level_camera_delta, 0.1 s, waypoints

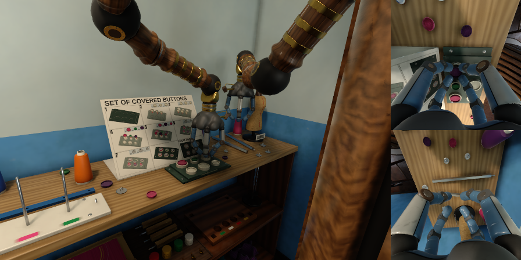R 234 233 1026, 0 100 0, 23 0 97, 36, tips 0 -28 179, 28 0 179, 0 28 179, -28 0 179. L 63 343 821, 0 100 0, 99 0 -11, 28, tips 0 23 179, 24 0 179, 0 -24 179, -24 0 179. Base. Camera 392, 1 29 96, 100 -4 0

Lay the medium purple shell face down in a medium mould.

R499500500501500500501t500500500i500500500m500500500r500500500 L500506500500500500486t500497499i497500498m500503499r504500498 B500500500
